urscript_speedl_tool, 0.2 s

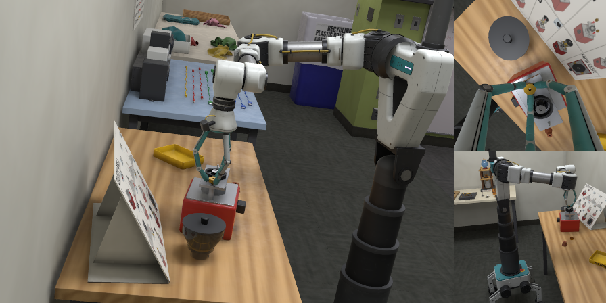R 46 600 1465, 0 100 0, -47 0 88, 21, tips 0 -17 198, 14 8 199, -15 9 199. Base. Camera 772, 5 33 94, 99 -14 0

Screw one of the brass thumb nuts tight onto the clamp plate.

speedl(in_tool([0.000, 0.000, 0.000, 0.00, 0.00, 0.00]), a=5)
rq_move(246)
set_thumb([0.000, 0.000, 0.000])
set_index([0.000, 0.000, 0.000])
set_middle([0.000, 0.000, 0.000])
set_base([0.000, 0.000, 0.00])
